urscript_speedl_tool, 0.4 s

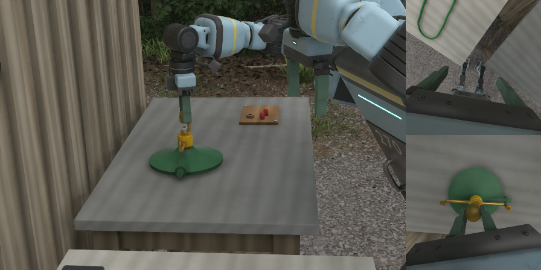R -70 562 1703, 1 100 0, 20 0 -98, 31. L 175 370 1192, 0 100 0, -27 0 96, 110. Base. Camera 693, -1 34 94, 100 4 0

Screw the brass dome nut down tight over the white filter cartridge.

speedl(in_tool([-0.012, 0.012, 0.014, 0.00, 0.00, 0.00]), a=5) # right
rq_move(255) # right
speedl(in_tool([0.000, 0.000, 0.000, 0.00, 0.00, 0.00]), a=5) # left
rq_move(0) # left
set_base([0.000, 0.000, 0.000])
